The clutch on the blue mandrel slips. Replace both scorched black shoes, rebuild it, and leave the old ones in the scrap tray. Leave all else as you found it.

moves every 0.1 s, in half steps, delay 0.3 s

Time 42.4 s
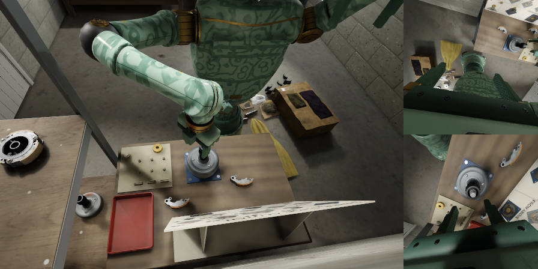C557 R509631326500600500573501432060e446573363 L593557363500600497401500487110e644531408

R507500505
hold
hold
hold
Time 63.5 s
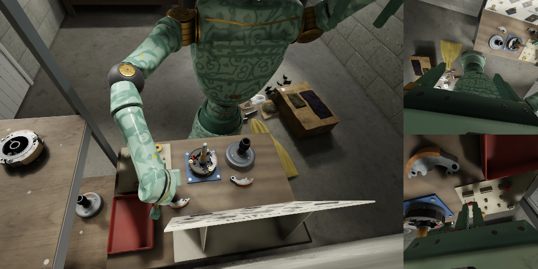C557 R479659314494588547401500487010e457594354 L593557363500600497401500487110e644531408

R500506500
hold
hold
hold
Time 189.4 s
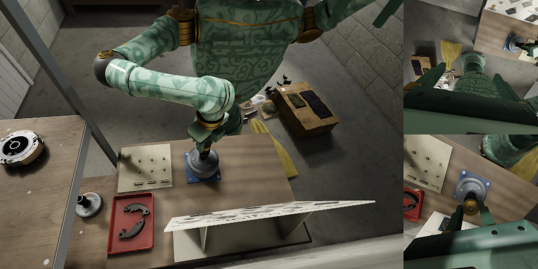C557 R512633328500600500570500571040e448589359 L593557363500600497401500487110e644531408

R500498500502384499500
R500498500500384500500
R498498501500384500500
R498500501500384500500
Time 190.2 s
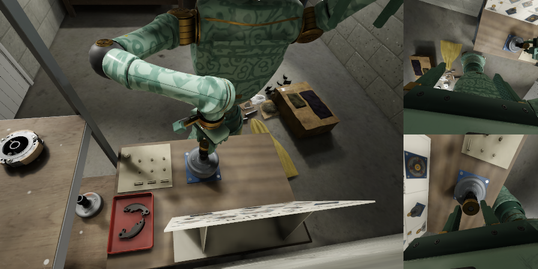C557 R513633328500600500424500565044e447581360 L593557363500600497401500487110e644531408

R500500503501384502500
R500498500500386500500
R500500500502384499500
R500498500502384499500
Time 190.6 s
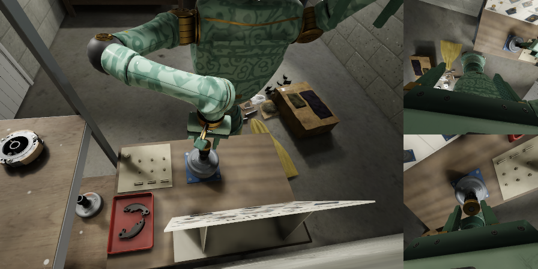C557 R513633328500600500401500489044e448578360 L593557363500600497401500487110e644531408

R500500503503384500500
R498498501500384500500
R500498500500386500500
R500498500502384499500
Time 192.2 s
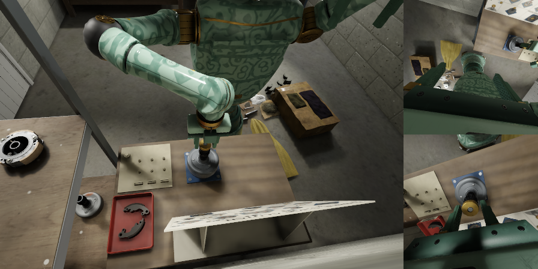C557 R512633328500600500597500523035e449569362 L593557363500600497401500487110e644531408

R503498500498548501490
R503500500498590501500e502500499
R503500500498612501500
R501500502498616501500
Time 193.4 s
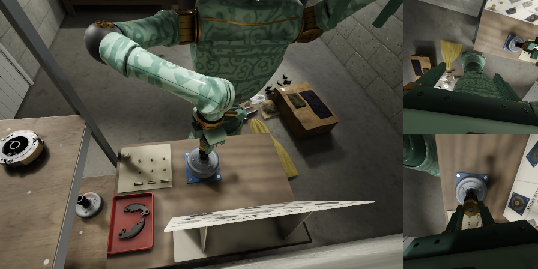C557 R512633328500600500521500402035e449573361 L593557363500600497401500487110e644531408

R501500502497616500500
R501500502497616500500
R501500502498616501500
R501500502498616501500
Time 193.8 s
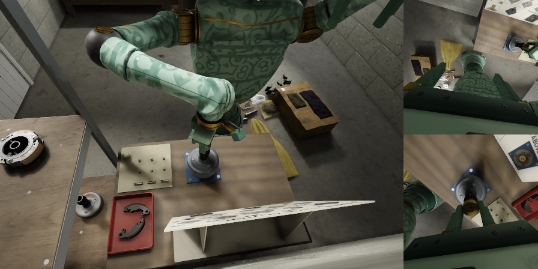C557 R512633328500600501441501419035e448576361 L593557363500600497401500487110e644531408

R501500502498616501500
R501500502498616501500
R501502502498616501500
R504502502498616501500
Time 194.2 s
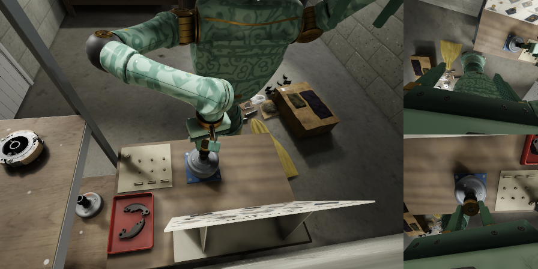C557 R512633328501600501401501488035e447579360 L593557363500600497401500487110e644531408

R504502502498616501500
R504502502498618501500
R504502502500616500500e500514497
R504502502500616500500
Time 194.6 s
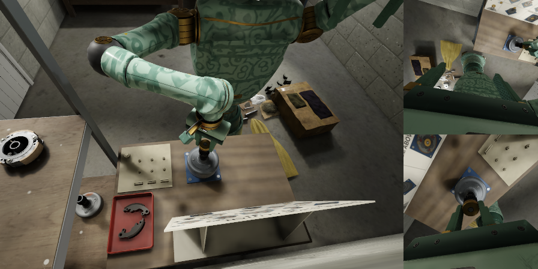C557 R512633328501600500424501565035e447582360 L593557363500600497401500487110e644531408

R504502502500616500500
R504502502500616500500
R504502502497616500500
R504502502497608500500
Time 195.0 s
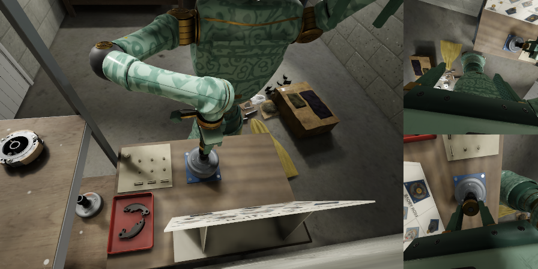C557 R512633328500600500497500600035e447585359 L593557363500600497401500487110e644531408

R504502502499570498500
R504502502500528500500
hold
hold
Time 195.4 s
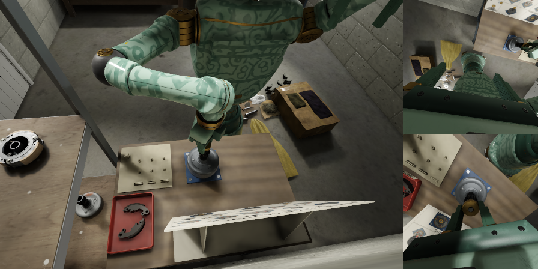C557 R512633328500600500568500573035e448589359 L593557363500600497401500487110e644531408

R503500500500452500514
R503500500500404500509
R503500500500382500500
R501498502502382499500
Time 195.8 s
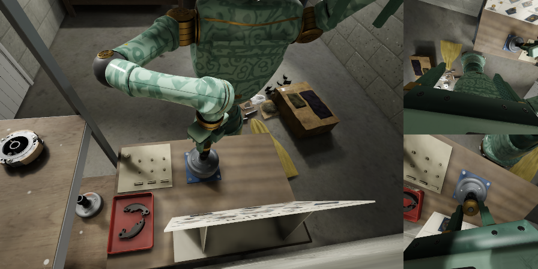C557 R512633328500600500570500571035e448589359 L593557363500600497401500487110e644531408

R498498501502380499500
R498498501502380499500
R498500501500382500500
R500498500500380500500
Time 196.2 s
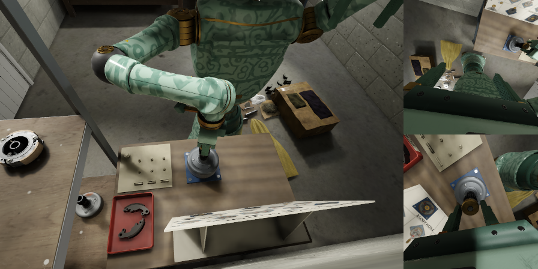C557 R513633328500600500494500600044e447585359 L593557363500600497401500487110e644531408

R501498502500382500500
R500498500500382500500
R498500501500380500500
R498498501503380500500
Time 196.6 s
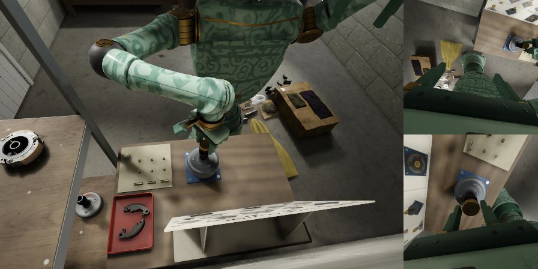C557 R513633328500600500421500561044e447581360 L593557363500600497401500487110e644531408

R501498502503382500500
R501498502502382499500
R500500500500380500500
R498500501500380500500
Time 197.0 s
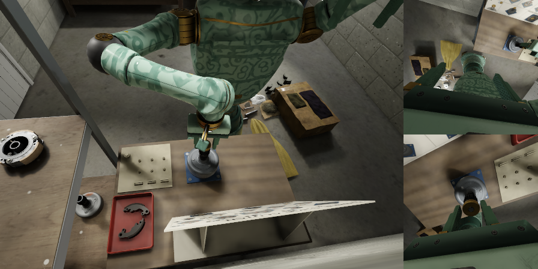C557 R513633328500600500402500480044e448578360 L593557363500600497401500487110e644531408

R498498501502382499500
R500498500502382499500
R500500500502380499500
R500500500500382500500
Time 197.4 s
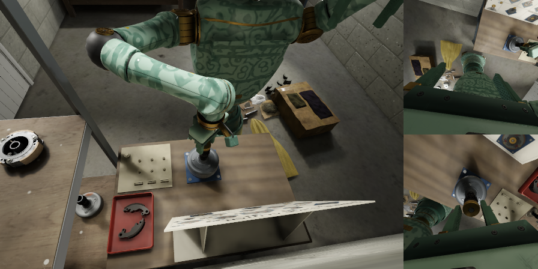C557 R513634328500600500451500413044e448575361 L593557363500600497401500487110e644531408

R500498503500380500500
R500498503502388499460
R500498500503430500460
R500500500501472502460
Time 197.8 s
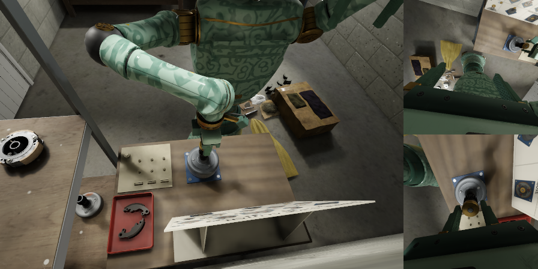C557 R513634328500600500533500406044e448573361 L593557363500600497401500487110e644531408

R500500500500496500490
R500500500500508500490
R500500500498550501490
R500500500498594501500e503502497
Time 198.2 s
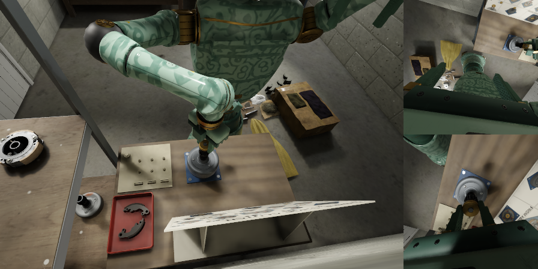C557 R513633328500600500569500428035e449572361 L593557363500600497401500487110e644531408

R500500500498616501500
R500500500498620501500
R500500500498622501500
R500500500497622500500
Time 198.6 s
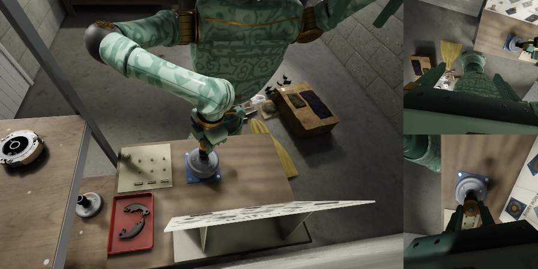C557 R513633328500600500532500405035e449573361 L593557363500600497401500487110e644531408

R501500502497622500500
R501500502497622500500
R501500502498622501500
R501500502498622501500
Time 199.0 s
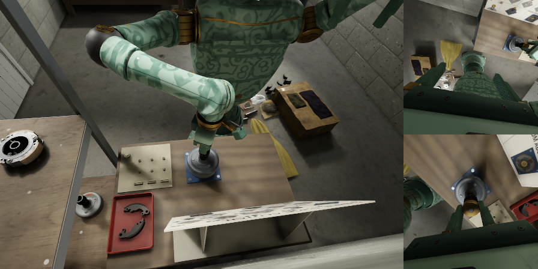C557 R513633328500600501447501415035e448576361 L593557363500600497401500487110e644531408

R501500502498620501500e499508498
R503500503498622501500
R503500503498622501500
R503500503500622503500
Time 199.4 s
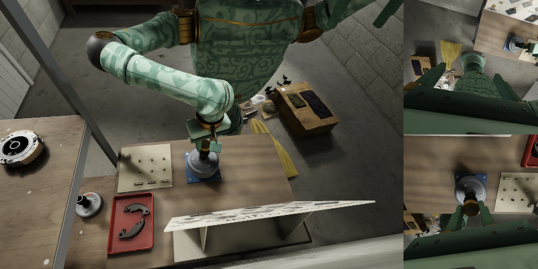C557 R512634328501600501401501486035e447579360 L593557363500600497401500487110e644531408

R503500503500622503500
R504500502498618501500
R503500500498576501500
R500500500500532500500
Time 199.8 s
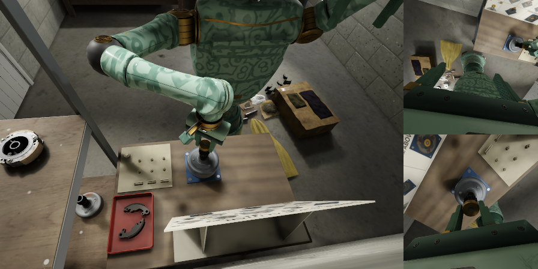C557 R512634328500600500425500566036e447582360 L593557363500600497401500487110e644531408

R500500500
hold
R500500500500502500515
hold
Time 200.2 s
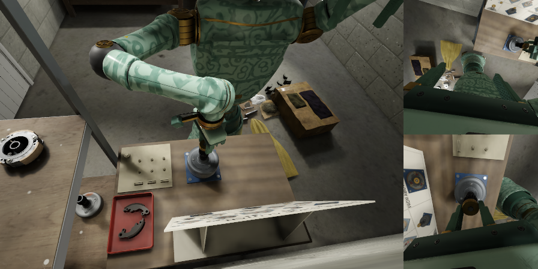C557 R513634328500600500460500592035e447583359 L593557363500600497401500487110e644531408

hold
hold
R501496502
R501480502
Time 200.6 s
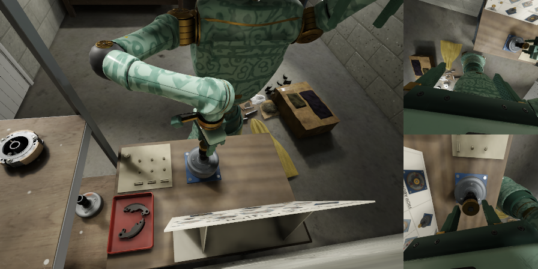C557 R513634328500600500461500592050e447583359 L593557363500600497401500487110e644531408

R500462506
R496446527
R494440549
R492446562
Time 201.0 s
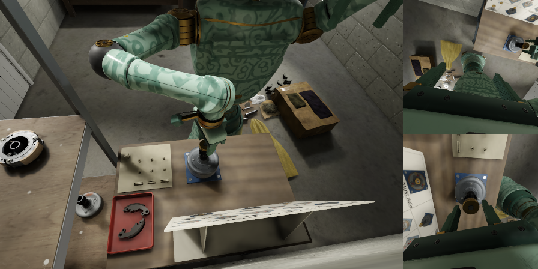C557 R513630328500600500461500592050e447582360 L593557363500600497401500487110e644531408

R493456563
R494470552
R495480538
R498488523
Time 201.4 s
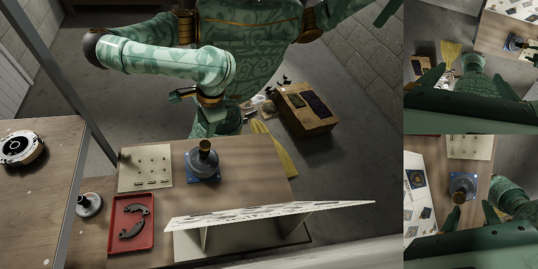C557 R511619340500600499461501592050e444577363 L593557363500600497401500487110e644531408

R499490514
hold
hold
R500500503
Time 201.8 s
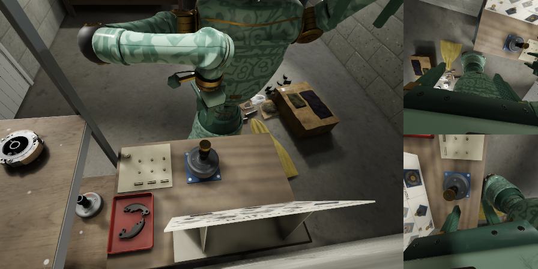C557 R511616345500600500461500592050e442575365 L593557363500600497401500487110e644531408

hold
hold
hold
hold
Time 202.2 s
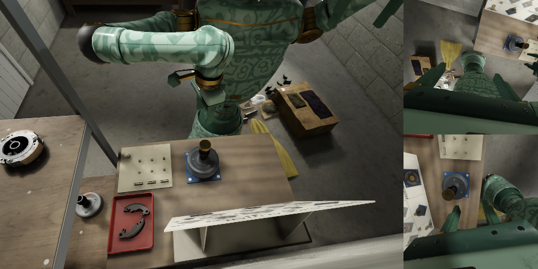C557 R510616346500600500461500592050e442575365 L593557363500600497401500487110e644531408

hold
hold
hold
hold
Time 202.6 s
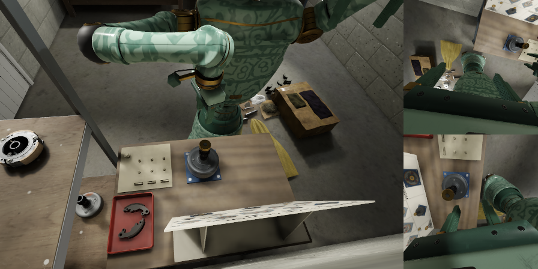C557 R510616346500600500461500592050e442575365 L593557363500600497401500487110e644531408

hold
hold
hold
hold
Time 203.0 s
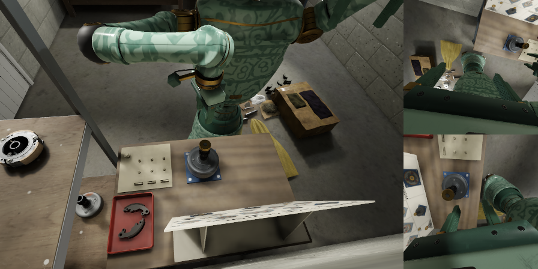C557 R510616346500600500461500592050e442575365 L593557363500600497401500487110e644531408

done
